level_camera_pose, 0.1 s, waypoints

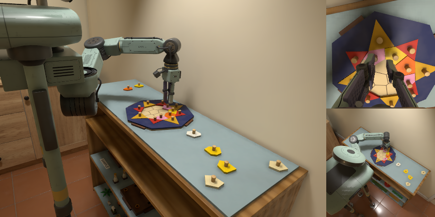R 47 380 976, 0 100 0, 42 0 -91, 23. Base. Camera 457, 2 41 91, 100 -5 0
R512595494500600500542500409023 B500500500

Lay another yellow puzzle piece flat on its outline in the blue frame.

R516593484500600500551500414026
